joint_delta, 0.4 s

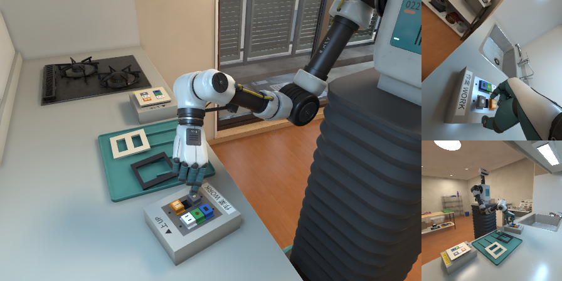R joints 23 2 97 33 -94 -65, 522 -157 98, 20 -6 -98, 32 95 1, 27, tips 15 18 125, 15 75 125, 6 44 74, -10 40 66, -22 39 59. Torso joints 439. Base. Camera 768 357 616, -42 -71 -57, -86 51 0

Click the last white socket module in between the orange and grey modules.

R404576618488554666501t500500500i500500500m500500500r500500500l501500500 B500500500
